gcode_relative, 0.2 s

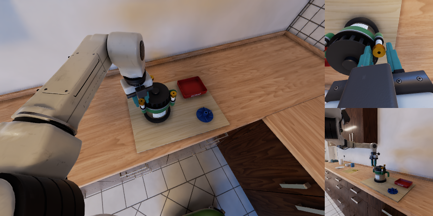R 800 192 196, 0 0 -100, -23 97 0, 32. Base. Head -14 59. Camera 508 178 601, 50 -13 -86, -25 -97 0

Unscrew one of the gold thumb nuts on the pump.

G91 G1 X0.0 Y0.0 Z0.0 A0.0 B0.0 C0.0 S0.0
